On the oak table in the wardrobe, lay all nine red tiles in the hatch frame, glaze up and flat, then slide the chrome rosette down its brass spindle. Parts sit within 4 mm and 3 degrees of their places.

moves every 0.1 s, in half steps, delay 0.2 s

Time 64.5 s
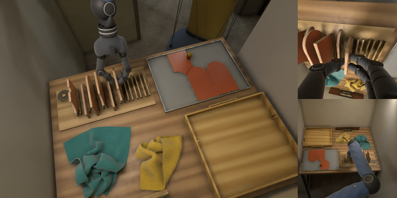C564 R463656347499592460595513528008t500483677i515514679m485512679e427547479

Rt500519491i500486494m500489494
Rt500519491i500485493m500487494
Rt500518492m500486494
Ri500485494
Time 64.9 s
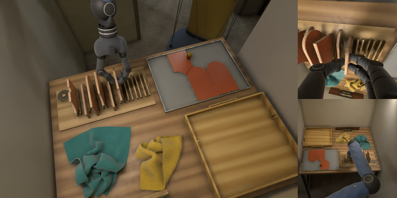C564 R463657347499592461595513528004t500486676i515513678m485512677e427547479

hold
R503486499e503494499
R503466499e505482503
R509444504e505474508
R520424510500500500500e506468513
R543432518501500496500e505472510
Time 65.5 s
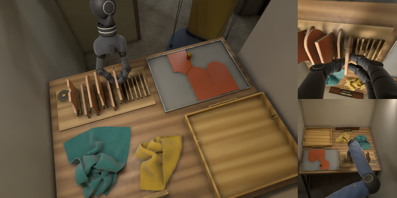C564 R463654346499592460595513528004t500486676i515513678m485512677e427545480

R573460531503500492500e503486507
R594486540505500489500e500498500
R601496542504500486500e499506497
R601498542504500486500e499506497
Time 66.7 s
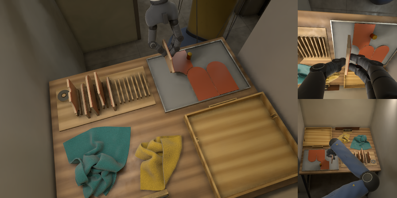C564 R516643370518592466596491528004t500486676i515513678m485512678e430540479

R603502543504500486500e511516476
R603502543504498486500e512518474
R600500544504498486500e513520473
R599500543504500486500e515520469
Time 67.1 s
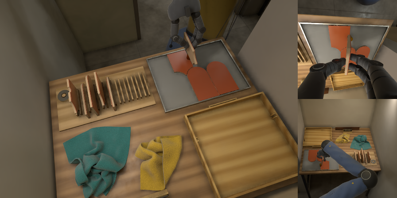C564 R538644379527591468594481528003t500486676i515513678m485512678e433542474

R600502541503500488500e517522466
R592512539503500488500e517528466
R578524534504498491500t500516493i500484493
R561528528503498492500
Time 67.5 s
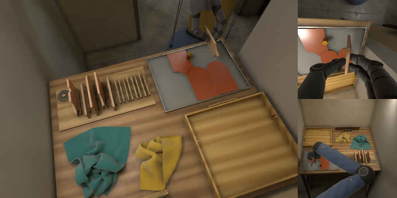C564 R560644388536589471592472527003t500486676i515513678m485512678e437544466

R546532521503500492500
R532526514
R520518510499500497500
R511508505
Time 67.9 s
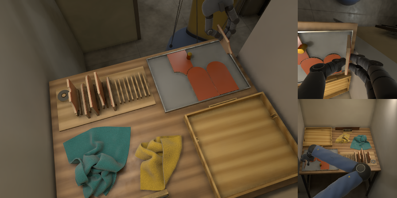C564 R574651394541587473590466526003t500486676i515512678m485512678e441551459

hold
R504498501501498498500
hold
R502496501500500500500
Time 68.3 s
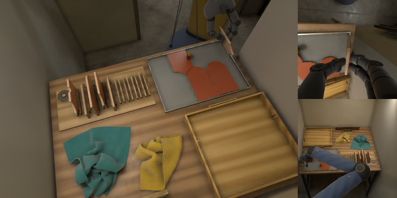C564 R576654396542587473590465527003t500486676i515512678m485512678e442554457

hold
hold
hold
R503500502498500499500
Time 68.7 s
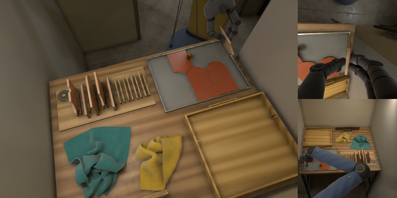C564 R577653396543586473589464527003t500486676i515512678m485512678e442554457

R502504504494500498500
R502504504494498498500
R504502505494498498500
R504504505494498498500e490508508
R504506505494498498500
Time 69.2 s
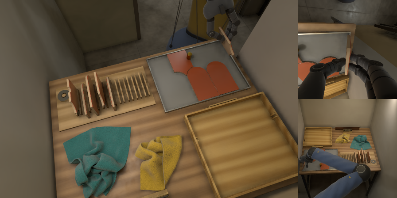C564 R577654396544585471589464528003t500486676i515512678m485512678e440556458

R503508502496500499500
R502510501
R501506503
R501502506
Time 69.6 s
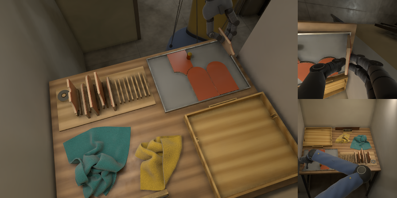C564 R577656397545584468588465531003t500486676i515512678m485512678e439558459

R501502506
hold
R503500499
hold
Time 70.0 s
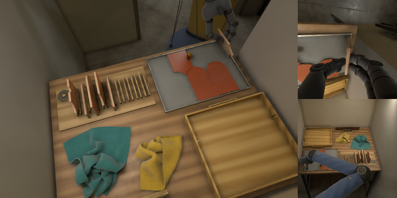C564 R577658397544584468588465531003t500486676i515512678m485512678e439559459

hold
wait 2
Rt500501500i500506499m500506499
Rt500501500
Rt500501500i500506499m500506499
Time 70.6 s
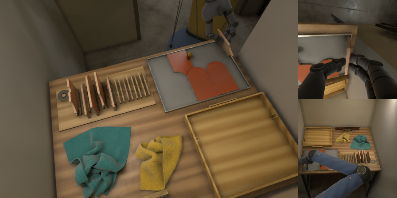C564 R577658397544584468588465531004t500486676i515513678m485512678e439559458

Rt500500499i500506499m500506499
R502500501i500507499m500509500
Ri500509501m500510501
Ri500511502m500511502
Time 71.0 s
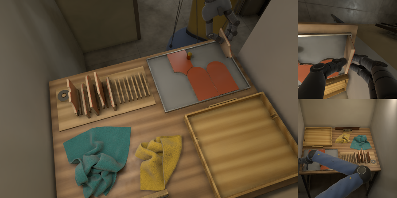C564 R577658397545584468588465531011t500487675i515520677m485520676e439559459

Rt500500501i500512502m500511502
Ri500511501m500511501
Ri500510500m500510500
Ri500509500m500509500
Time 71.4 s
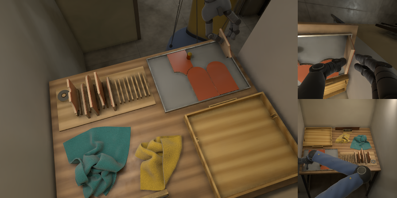C564 R577658397545584468588465531025t500486676i515533678m485533678e439559459

hold
R502498501
R492502497502506494500
R482508495502512487500
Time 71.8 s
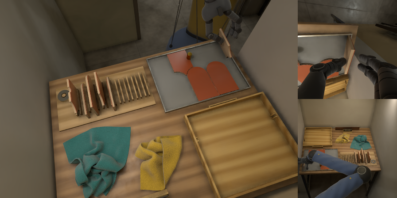C564 R577658397545584468588465531035t500486676i515543678m485543678e439559459

R474514492502514487500
R474518492502512487500
R475522491503512485500
R475526491501514484500
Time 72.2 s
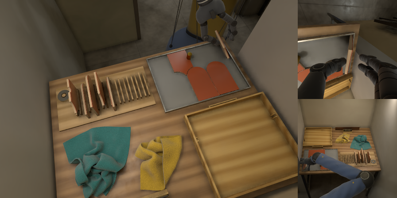C564 R572660396549580465587457523035t500486676i515544678m485543678e433566463

R478530493500514486500e463560538
R482530495502514487500e467554536
R486526496503514485500e473554535
R488524497502512487500
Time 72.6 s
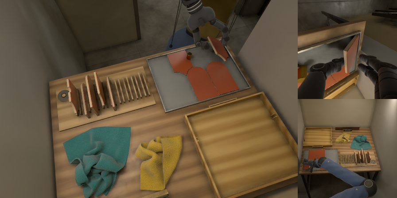C564 R567667394554575461584447513035t500486676i515544678m485543678e425578471

R476516494501508491500
R464504489
R471502493
hold
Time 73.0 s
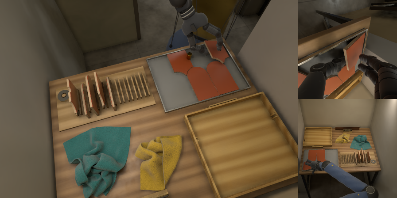C564 R561671392557571458580440506035t500486676i515544678m485543678e420587478

R509498501
R518498505i500501500m500501500
R518498505
R516498505
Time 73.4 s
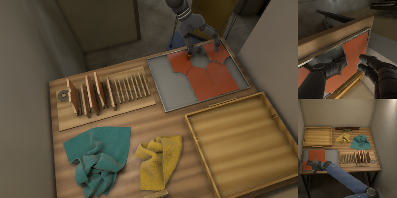C564 R560671392557571458580440507035t500486676i515544678m485543678e418588480

R516498505
R517498504
R512498503
hold
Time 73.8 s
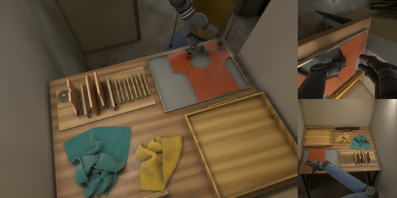C564 R563671393557571458580440506036t500486676i515544678m485544678e419588478

hold
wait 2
R500492500t500496501i500491500m500491500
R497482498t500496501i500488500m500488500
R493466496499500502500t500496500i500487500m500487500
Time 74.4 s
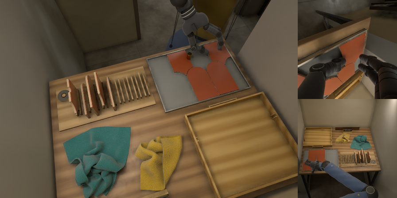C564 R563671393556571458580440506037t500485676i515544678m485544678e420588477

R487450494i500487500m500487500
R473432487498498506500i500487500m500487500e490442522
R455418480498498511500i500492500m500492500e491424528
R445416474500498512500t500505498i500497498m500497498e495422530
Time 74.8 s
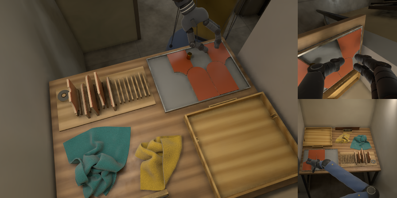C564 R560663391556571458581441507025t500480677i515528679m485528679e419583479

R436426470500496514500t500501500i500496499m500496499
R425442465499496516500t500504499i500495499m500495499
R417458463498496518500t500509497i500491498m500491498
R412476459500496519500t500515494i500488496m500488496e497460522
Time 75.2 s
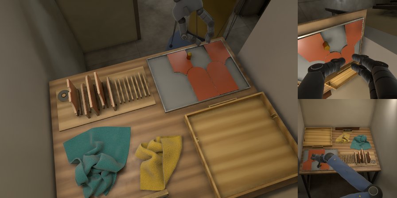C564 R547646386550576458586449510016t500483676i515521677m485521677e418567485

R409488457500496519500t500495501i500500501m500501501e501464517
R409494457499494521500t500489504e501472513
R409496460499496521500i500506503e503474509
R409496460499496521500
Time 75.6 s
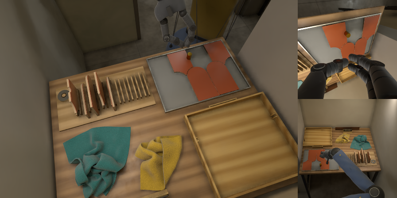C564 R526642377541581459591461513003t500488674i515514676m485514676e417558490

R409496460499496521500t500499500
R408496459497496522500
R410496458497496522500e510478495
R410496458499496521500e513476492
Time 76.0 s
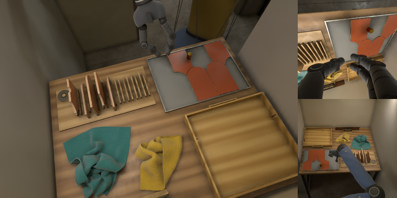C564 R505642368531586459595475518015t500481677i515518678m485518678e418553492

R410494458499496521500e512480489
R409496460499496521500e513484487
R409498460499496521500e514486485
R409498460497496522500e514488483
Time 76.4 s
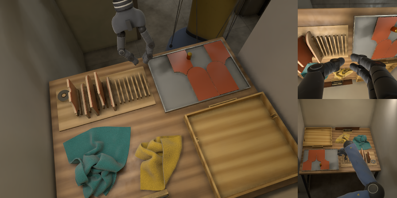C564 R484641358519589459597489522015t500481676i515518678m485518678e420548491

R409500460497496522500e514492478
R412506459499496521500e515496477
R415512461500496519500e516502472
R428510467499498516500e514502475
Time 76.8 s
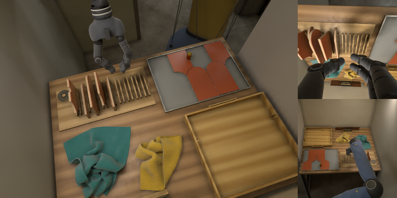C564 R463642349508591459597503525015t500481676i515518678m485518678e423545488

R443510474500498514500
R463506483500498512500
R480502490
R492500497499500504500
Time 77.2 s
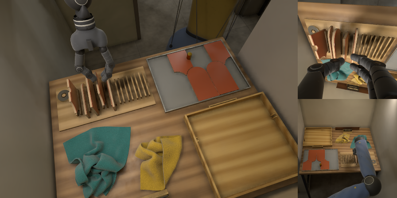C564 R448645342500592460595513528015t500481676i515518678m485518678e426544483

hold
R503498499
hold
hold
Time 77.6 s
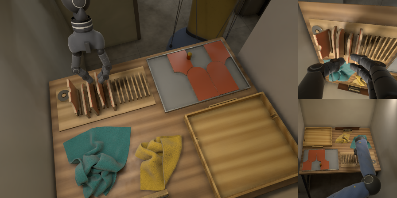C564 R446645342498591460595515529015t500481676i515518678m485518678e427544482

hold
R501510503
R499524502499502502500
R499528502
R503526502
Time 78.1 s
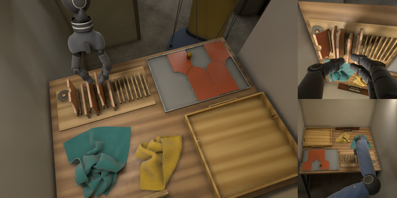C564 R446646341497591460595515528015t500481676i515518678m485518678e427545482

R503522502
R503520502
R504518501
R503514499
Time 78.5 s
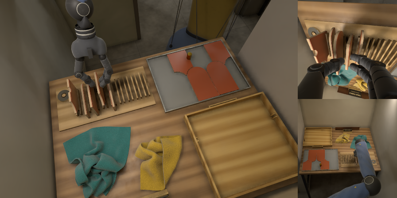C564 R445653342496591459595516528015t500481676i515518678m485518678e425548481

R503506499
R502500501
hold
hold
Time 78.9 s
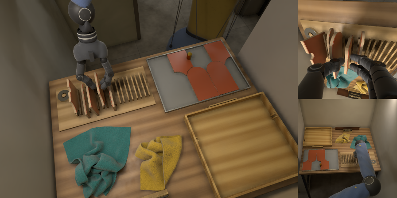C564 R445656341497591459595516528015t500481676i515518678m485518678e425551481

Rt500504500i500496500m500496500
Ri500495500
Rt500504500i500495500m500495500
Ri500494500m500495500
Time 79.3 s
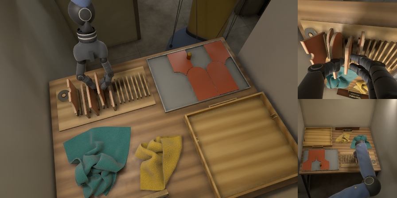C564 R445656342497591459595516528011t500483676i515516678m485516678e425551481

Rt500499500i500500499m500495500
Ri500500499m500495500
Rt500508497i500493497m500496498
Rt500516494i500487496m500492496
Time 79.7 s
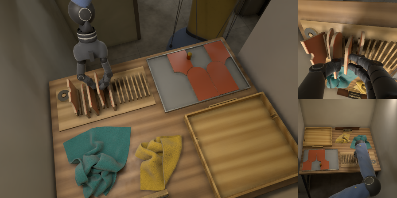C564 R445656342497591459595516528008t500483677i515514678m485512678e425551481

Rt500521491i500484494m500488494
Rm500487494
hold
Ri500484493
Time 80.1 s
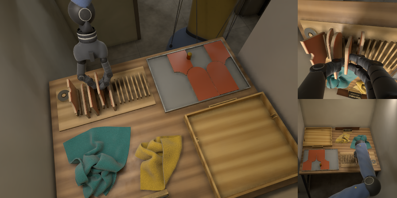C564 R445656342497591459595516528004t500486676i515513678m485511678e425551481

R502494501
R502478501
R504456501e505480503
R514432507499500497500e507468507
R528424516502500494500e506468513
R555444529505500489500e499482516
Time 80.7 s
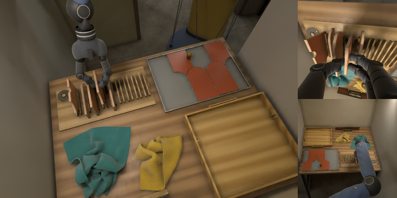C564 R445652342497591459595516527004t500486676i515513678m485511678e425548481

R581474541505500484500e490500515
R595494548506498480500e485512516
R596502551507498478500e482518517
R595504552507500478500t500517492m500485493e483522515
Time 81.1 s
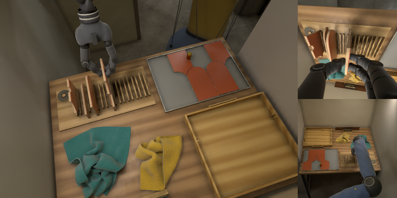C564 R456641348504592461596508527004t500486676i515512678m485512678e425543486

R598502552507500478500e481528514
R598504552508498477500e482530512
R596504551508498477500e482528512
R596504551508498477500e483530511
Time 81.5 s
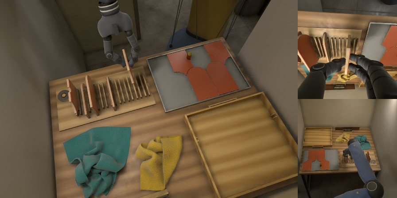C564 R477643359518592465596492527003t500486676i515512678m485512678e421546490

R593506548507498478500e482534510
R580516543506500480500e484540506
R568528535504500483500
R550534526503498488500
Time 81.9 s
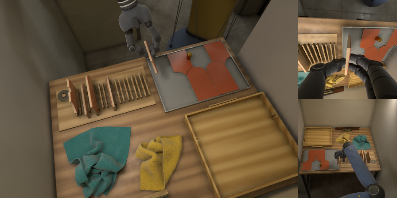C564 R498644370533590470593475527003t500486676i515512678m485512678e418551492

R534534517504498491500
R520526510
R513516506
R508506503
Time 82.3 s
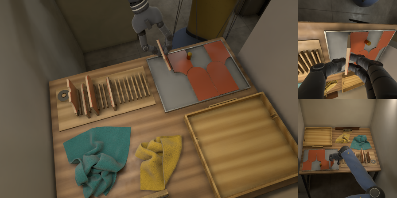C564 R509651376541587472590466527003t500486676i515512678m485512678e416559492

R503500502499500497500
hold
hold
hold
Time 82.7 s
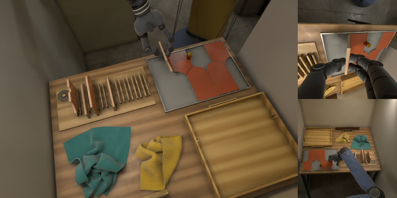C564 R510654376542587473590465527003t500486676i515512678m485512678e416561492

R506506499500498500500
R507514500500496500500
R504514501
R502510501
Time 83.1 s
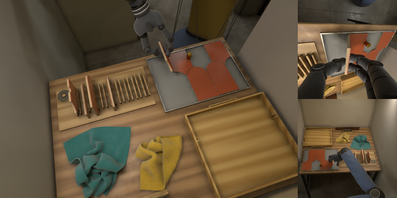C564 R510654376543586473589464528003t500486676i515512678m485512678e415562491

R502510501e497506501
R502508501e498506499
R503502499e501502498
Re500502500
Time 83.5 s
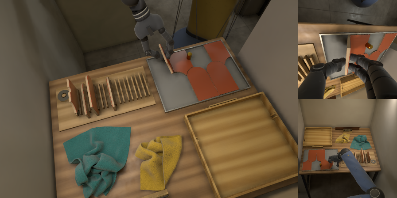C564 R510658376543586473589464528003t500486676i515512678m485512678e415563491

R503498502
hold
hold
Rt500516493i500483493
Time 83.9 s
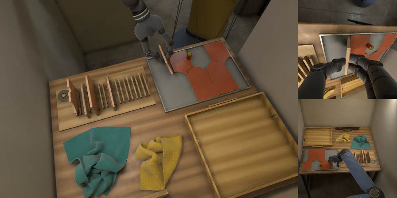C564 R510659376543586473589464528003t500486676i515512678m485512678e416563491

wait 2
Rt500501500i500506499m500506499
Rt500501500i500507500m500507500
Rt500501500i500506499m500506499
Rt500499500i500507499m500508500
R503498499499500502500t500499500i500510501m500510501
Ri500512502m500512502
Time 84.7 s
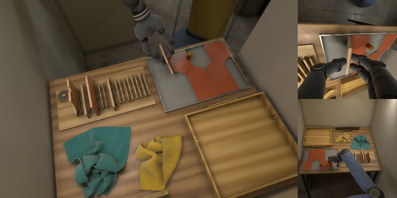C564 R510659376543586473589464528009t500487676i515518678m485518677e415563491

Ri500512502m500512502
Ri500511501m500511501
Rt500501500i500511501m500511501
Ri500511500m500510500
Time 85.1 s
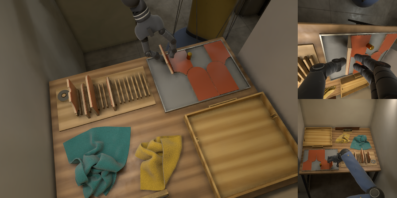C564 R510659376543586473589465529022t500486676i515530679m485530679e416563490

Ri500510500m500510500
Ri500510499m500510499
Ri500510499m500510499
R496500499502498494500i500508499m500508499
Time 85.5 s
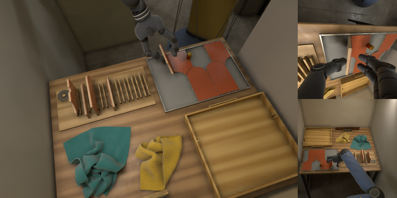C564 R510659376543586473589465529035t500486676i515543679m485543680e416563490

R488504497503498488500
R478508493505500484500
R474512492505502484500
R476516494504500486500
